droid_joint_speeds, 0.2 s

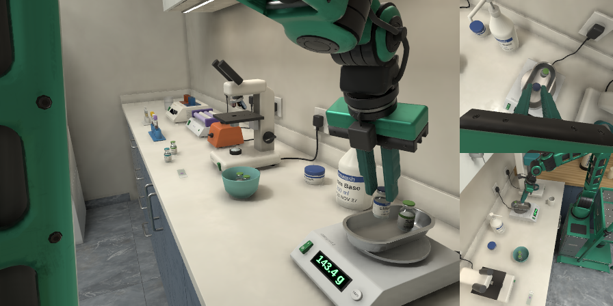R joints -84 -2 -62 114 4 42 0, 765 122 168, 38 13 -91, 32 -95 0, 24. Camera 351 -238 412, 34 88 -32, 93 -37 -4

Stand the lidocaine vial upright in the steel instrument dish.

[0.04, 0.01, -0.04, 0.04, -0.05, -0.04, -0.03, 1.00]
